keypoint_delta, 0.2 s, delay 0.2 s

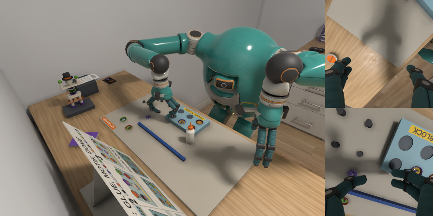R -23 515 659, 1 100 0, 91 -1 -41, 48, tips 0 -33 130, 12 32 131, -12 32 130. L 259 426 391, 0 100 0, 24 0 97, 126, tips 0 73 146, 12 -71 147, -12 -71 147. Base. Camera 557, -3 59 81, 100 5 0

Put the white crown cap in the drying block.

R432513522490501473511500528t500500500i500500500m500500500 L500500500500501500500501500t500500500i500500500m500500500 B500500500
